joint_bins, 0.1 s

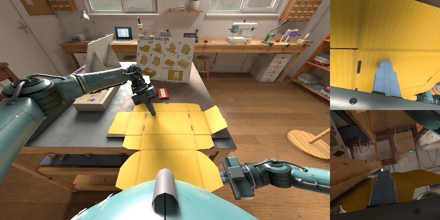R joints 73 84 -122 131 -20 30 58, 233 -138 -24, 0 94 -35, -100 0 -1, 0. L joints 89 22 -96 66 -60 81 39, 516 59 26, -28 -38 -88, 5 -92 38, 0. Torso joints 253. Base. Head 0 42. Camera 112 0 408, 75 0 -67, 0 -100 0

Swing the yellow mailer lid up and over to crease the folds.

129 128 128 128 127 128 129 1 128 128 128 128 128 128 128 0 128 128 128 128 128 128
